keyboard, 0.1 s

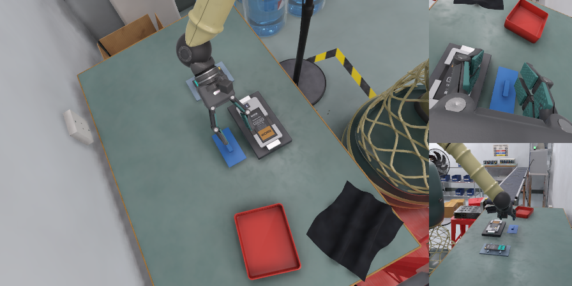R -64 678 290, 35 64 -68, -89 0 -46, 66. Camera 770, -16 92 35, 98 18 0

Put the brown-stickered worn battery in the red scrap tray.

> d16 f1 w9 x1
